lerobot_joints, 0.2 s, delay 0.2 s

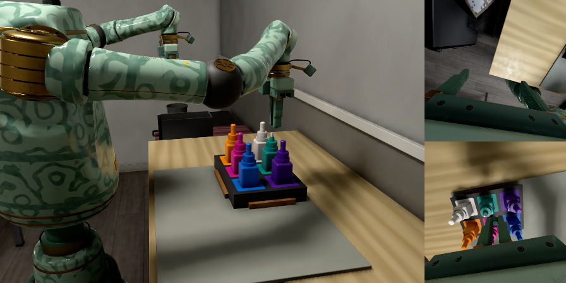R joints 84 4 -63 59 115 -135 100, 570 -48 194, 0 -1 -100, -2 -100 1, 13. L joints 125 87 -106 112 141 -126 70, 367 458 253, 1 0 -100, 0 -100 0, 110. Torso joints 367. Base. Camera 196 -868 449, 22 92 -33, 97 -24 -2
{"right_j1.pos": 83.9, "right_j2.pos": 4.3, "right_j3.pos": -62.8, "right_j4.pos": 59.2, "right_j5.pos": 115.4, "right_j6.pos": -134.8, "right_j7.pos": 99.8, "right_grip.pos": 12, "left_j1.pos": 124.6, "left_j2.pos": 87.0, "left_j3.pos": -106.0, "left_j4.pos": 111.8, "left_j5.pos": 140.7, "left_j6.pos": -126.2, "left_j7.pos": 69.8, "left_grip.pos": 100, "t1.pos": 367.1, "forward.pos": 0.0, "left.pos": 0.0, "turn_left.pos": 0.0}

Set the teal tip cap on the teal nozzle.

{"right_j1.pos": 83.3, "right_j2.pos": -0.5, "right_j3.pos": -61.5, "right_j4.pos": 54.2, "right_j5.pos": 110.2, "right_j6.pos": -132.2, "right_j7.pos": 90.3, "right_grip.pos": 0, "left_j1.pos": 124.6, "left_j2.pos": 87.1, "left_j3.pos": -106.0, "left_j4.pos": 111.8, "left_j5.pos": 140.7, "left_j6.pos": -126.1, "left_j7.pos": 69.7, "left_grip.pos": 100, "t1.pos": 367.2, "forward.pos": 0.0, "left.pos": 0.0, "turn_left.pos": 0.0}
